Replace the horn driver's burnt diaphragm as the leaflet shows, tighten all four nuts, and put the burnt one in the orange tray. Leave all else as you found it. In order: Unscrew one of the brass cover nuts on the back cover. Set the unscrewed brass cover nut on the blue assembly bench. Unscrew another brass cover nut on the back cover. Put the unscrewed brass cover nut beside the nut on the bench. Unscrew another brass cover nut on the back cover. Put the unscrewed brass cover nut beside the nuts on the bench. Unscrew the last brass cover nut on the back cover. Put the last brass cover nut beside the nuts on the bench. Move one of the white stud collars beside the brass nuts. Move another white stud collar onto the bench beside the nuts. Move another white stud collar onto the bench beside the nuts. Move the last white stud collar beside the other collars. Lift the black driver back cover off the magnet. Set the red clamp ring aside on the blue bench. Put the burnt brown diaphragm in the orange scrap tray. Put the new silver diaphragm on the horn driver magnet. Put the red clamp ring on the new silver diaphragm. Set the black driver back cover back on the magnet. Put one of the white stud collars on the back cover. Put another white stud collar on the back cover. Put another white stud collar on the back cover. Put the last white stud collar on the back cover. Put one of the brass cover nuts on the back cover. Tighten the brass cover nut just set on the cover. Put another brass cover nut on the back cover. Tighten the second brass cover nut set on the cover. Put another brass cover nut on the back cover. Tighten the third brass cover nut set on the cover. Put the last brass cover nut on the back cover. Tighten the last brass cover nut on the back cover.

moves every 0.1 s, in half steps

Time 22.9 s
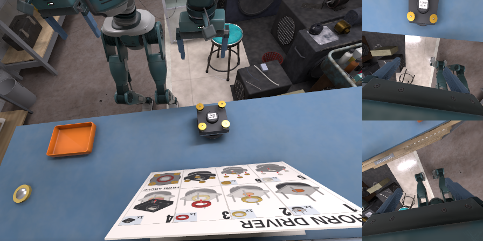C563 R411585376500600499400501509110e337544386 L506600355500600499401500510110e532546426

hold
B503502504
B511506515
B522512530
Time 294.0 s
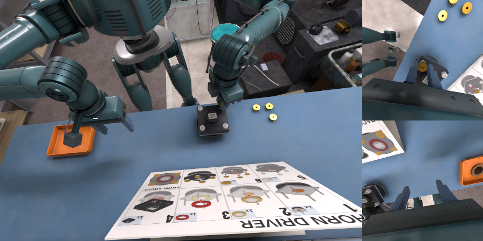C563 R445607300500600498400500495067e370559310 L520626325500600500526500403024e564587384

L500500500500606500500
L500500500500612500500
L500500500500614500500
L500500500500614500500
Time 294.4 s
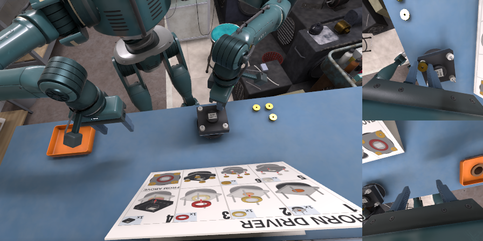C563 R444607300500600498400500495067e370559310 L520626325500600500455500411024e564585385

L500500500500614500500e503488500
L500500500501614502500
L500500500501612502500
L500500500500614500500
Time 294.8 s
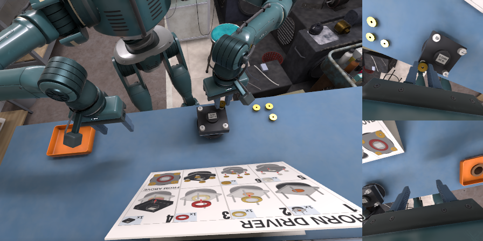C563 R444607300500600498400500495067e370559310 L520626325500600500401500485024e565584385

L500500500498614501500
L500500500500612500500e503488500
L500500500501614502500
L500500500501614502500
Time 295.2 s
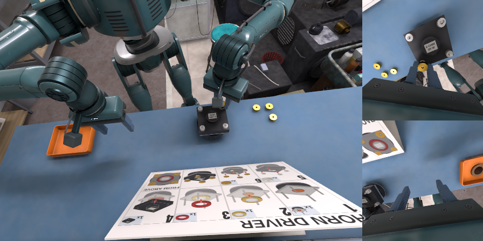C563 R444607300500600498400500495067e370560310 L520626325500600500417500555024e565582385

L500500500500614500500
L500500500500612500500
L500500500501614502500e503492503
L500500500501614502500
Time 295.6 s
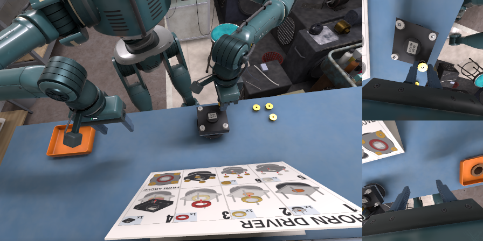C563 R445607300500600498400500495067e370559310 L520626325500600500497500600024e565581385

L500500500501612502500
L500500500500612500500
L500500500500612500500
L500500500500612500500e500488497
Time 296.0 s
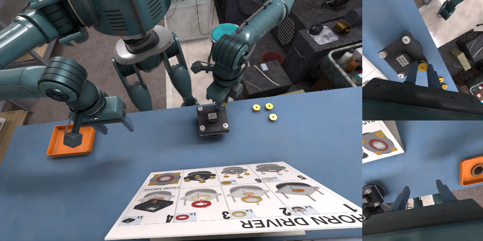C563 R444607300500600498400500495067e370559310 L520626325500600500573500569024e565581385

L500500500500614500500
L500500500500614500500
L500500500501614502500
L500500500501610502500
